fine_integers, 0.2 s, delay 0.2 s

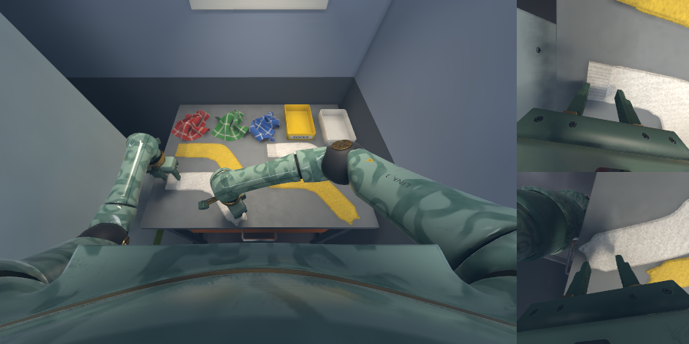R 299 85 848, -1 0 -100, 82 57 -1, 46. L 438 362 841, 0 0 -100, 0 -100 0, 46. Base. Head 0 60. Camera 99 0 1474, 50 0 -87, 0 -100 0
29934,8543,84774,-14573,-27797,104,4580,43784,36186,84090,-31410,-46,36,4626,0,0,0,-8,10488

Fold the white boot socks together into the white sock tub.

29864,8580,82797,-14591,-27793,56,4579,43818,36217,82774,-31322,-27,45,4626,10,10,3,-11,10487
